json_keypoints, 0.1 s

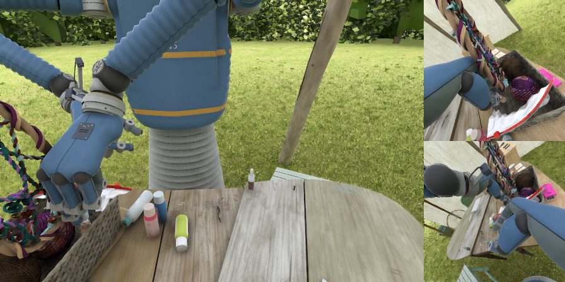R 441 -111 177, 3 92 -40, 95 -15 -28, 23, tips 26 41 197, 28 109 199, 11 70 119, -18 65 106. L 687 -157 119, 7 -6 -100, -98 17 -8, 1, tips 26 -54 197, 30 -91 200, 11 -72 101, -18 -69 90. Camera 1086 128 491, -89 2 -46, 3 100 -2
{"right": {"points": [437.3, -220.5, 225.5, 420.6, -107.3, 183.5, 461.3, -113.9, 171.4], "thumb": [26.3, 40.5, 197.4], "index": [27.7, 109.1, 199.4], "middle": [11.2, 69.6, 119.0], "ring": [-18.4, 64.5, 106.0]}, "left": {"points": [678.4, -149.5, 238.7, 676.1, -155.1, 118.4, 697.2, -158.7, 120.0], "thumb": [26.4, -54.0, 197.4], "index": [29.6, -91.1, 200.3], "middle": [11.1, -71.5, 101.1], "ring": [-18.4, -69.2, 90.2]}}

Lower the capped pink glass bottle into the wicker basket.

{"right": {"points": [437.2, -220.6, 225.5, 420.4, -107.4, 183.4, 461.1, -114.0, 171.4], "thumb": [26.4, 40.6, 197.5], "index": [27.5, 108.7, 199.4], "middle": [11.0, 70.1, 118.7], "ring": [-18.4, 64.5, 106.2]}, "left": {"points": [676.9, -148.1, 200.8, 676.3, -154.4, 80.6, 696.0, -157.7, 82.3], "thumb": [29.9, -77.0, 190.3], "index": [33.4, -68.7, 192.2], "middle": [11.0, -71.6, 101.1], "ring": [-18.4, -68.4, 90.8]}}
